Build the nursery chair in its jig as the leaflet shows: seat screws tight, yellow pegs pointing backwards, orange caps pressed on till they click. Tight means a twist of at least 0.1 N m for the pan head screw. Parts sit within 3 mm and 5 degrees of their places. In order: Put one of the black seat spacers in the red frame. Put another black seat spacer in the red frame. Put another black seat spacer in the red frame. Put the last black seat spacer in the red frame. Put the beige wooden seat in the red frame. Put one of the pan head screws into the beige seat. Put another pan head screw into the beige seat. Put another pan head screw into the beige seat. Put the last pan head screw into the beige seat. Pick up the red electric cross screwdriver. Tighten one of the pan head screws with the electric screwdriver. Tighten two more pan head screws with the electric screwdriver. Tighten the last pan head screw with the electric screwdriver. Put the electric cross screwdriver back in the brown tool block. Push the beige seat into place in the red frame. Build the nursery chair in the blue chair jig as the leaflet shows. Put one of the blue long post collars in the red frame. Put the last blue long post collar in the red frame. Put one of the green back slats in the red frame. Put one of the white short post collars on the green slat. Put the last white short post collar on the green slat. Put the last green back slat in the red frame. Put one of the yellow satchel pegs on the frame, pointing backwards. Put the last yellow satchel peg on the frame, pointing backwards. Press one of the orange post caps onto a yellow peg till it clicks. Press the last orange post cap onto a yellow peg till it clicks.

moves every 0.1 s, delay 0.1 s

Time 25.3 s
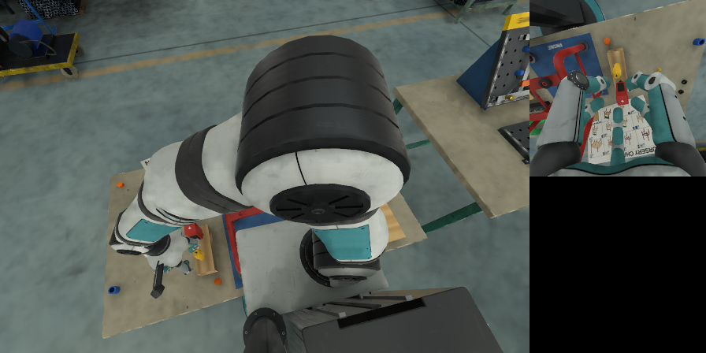C562 R440669281500600500435500576046t500469646i530491646m518525647r482525646l470490647e513532279 E488562

B499559523
B500559523
B500559523
B500559523
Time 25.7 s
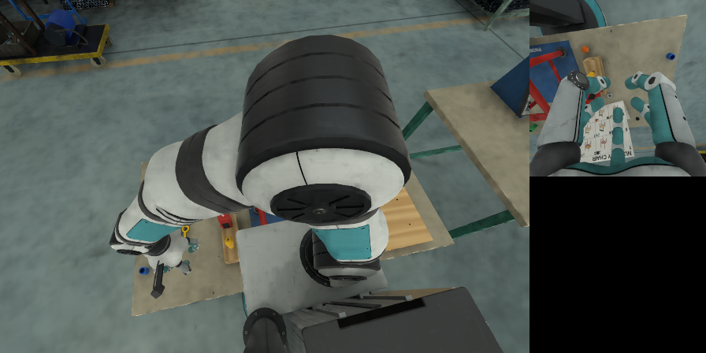C562 R440669281500600500435500576046t500469646i530491646m518525647r482525646l470490647e513532279 E488562

B499558523
B499557523
B500555522
B500553521
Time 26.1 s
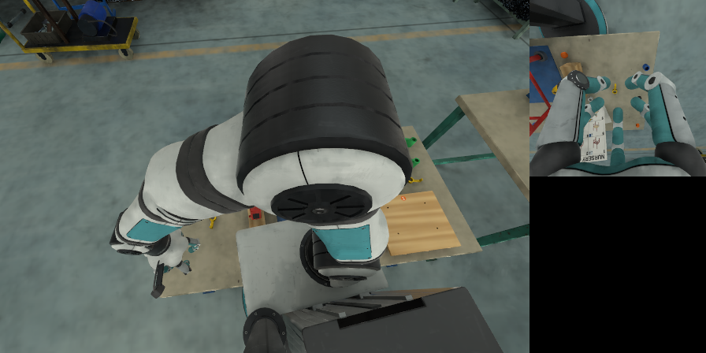C562 R440669281500600500435500576046t500469646i530491646m518525647r482525646l470490647e513531279 E488562

B500550520
B500547518
B500543517
B500539516
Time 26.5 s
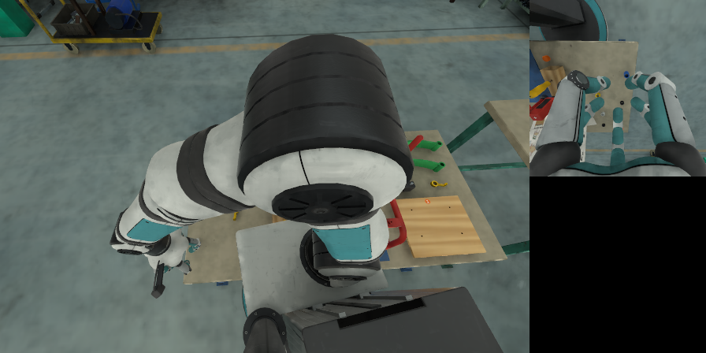C562 R440669281500600500435500576046t500469646i530491646m518525647r482525646l470490647e513531279 E488562

B500535514
B500531512
B500526510
B500521508
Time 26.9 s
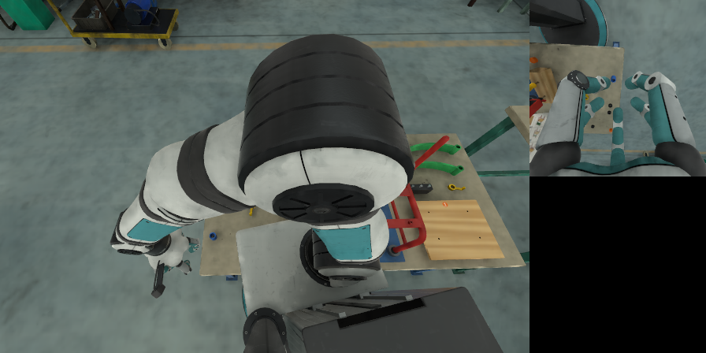C562 R441669281500600500435500576046t500469646i530491646m518525647r482525646l470490647e512531278 E488562

B500517506
B500512505
B500506503
hold
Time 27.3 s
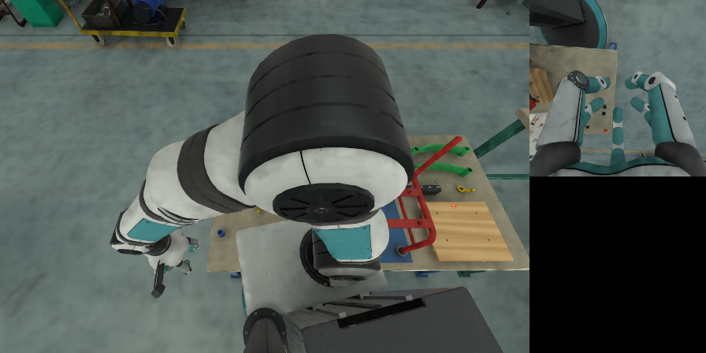C562 R441669281500600500435500576046t500469646i530491646m518525647r482525646l470490647e511531278 E488562

hold
hold
hold
R502505507500501500500
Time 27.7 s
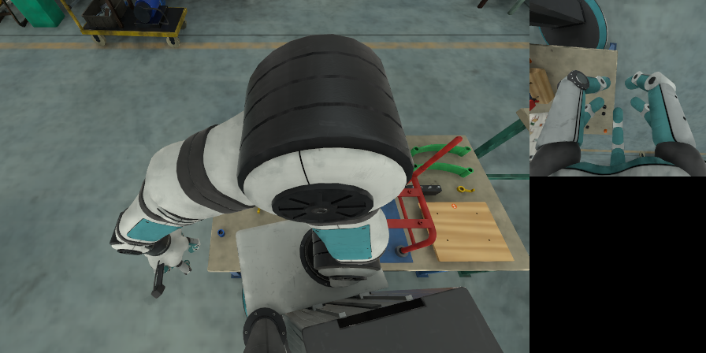C562 R440669281500600500435500576046t500469646i530491646m518525647r482525646l470490647e510531278 E488562

R505512516500502500500t500499500i501499500m501501500r499500500l499500500
R508520527500503500500
R510526535500504500500m501502500r499501500
R511531541500505500500m501501500
